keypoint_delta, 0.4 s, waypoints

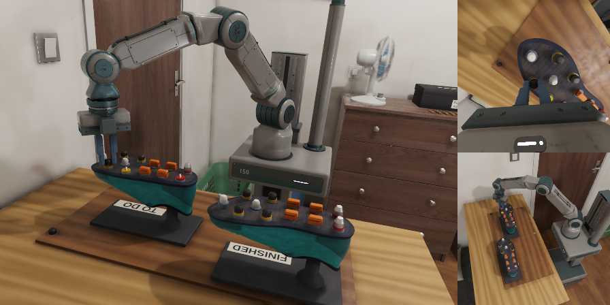R -281 321 750, 1 100 0, 85 0 52, 17. Base. Camera 1334, 2 36 93, 100 -6 0

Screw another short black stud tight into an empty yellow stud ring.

R500500500512500523488500477 B500500500
